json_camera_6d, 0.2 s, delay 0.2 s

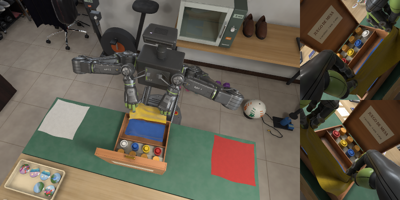R -88 32 1061, -2 54 84, 16 83 -53, 0, tips 6 57 120, 22 50 126, 4 77 124, -13 58 122, -28 59 110. L 70 64 1039, -2 55 84, 55 -70 47, 0, tips 17 -34 123, 21 -46 124, 4 -43 124, -13 -47 122, -28 -49 109. Base. Camera 1864, 1 -54 -84
{"right": {"position": [-0.088, 0.032, 1.061], "rotation": [0.987, -0.124, 0.104, 0.160, 0.831, -0.533], "gripper": 0.000, "thumb": [0.006, 0.057, 0.120], "index": [0.022, 0.050, 0.126], "middle": [0.004, 0.077, 0.124], "ring": [-0.013, 0.058, 0.122], "little": [-0.028, 0.059, 0.110]}, "left": {"position": [0.070, 0.064, 1.039], "rotation": [-0.838, -0.466, 0.284, 0.546, -0.697, 0.466], "gripper": 0.000, "thumb": [0.017, -0.034, 0.123], "index": [0.021, -0.046, 0.124], "middle": [0.004, -0.043, 0.124], "ring": [-0.013, -0.047, 0.122], "little": [-0.028, -0.049, 0.109]}, "base": [0.000, 0.000, 0.000]}

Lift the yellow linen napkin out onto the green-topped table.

{"right": {"position": [-0.079, -0.005, 1.085], "rotation": [0.987, -0.124, 0.104, 0.161, 0.832, -0.531], "gripper": 0.000, "thumb": [0.018, 0.079, 0.108], "index": [0.019, 0.029, 0.115], "middle": [0.004, 0.073, 0.123], "ring": [-0.013, 0.058, 0.122], "little": [-0.028, 0.059, 0.110]}, "left": {"position": [0.081, 0.027, 1.063], "rotation": [-0.836, -0.469, 0.285, 0.548, -0.698, 0.461], "gripper": 0.000, "thumb": [0.018, -0.061, 0.111], "index": [0.018, -0.029, 0.116], "middle": [0.005, -0.038, 0.120], "ring": [-0.013, -0.047, 0.122], "little": [-0.028, -0.049, 0.109]}, "base": [0.000, 0.000, 0.000]}
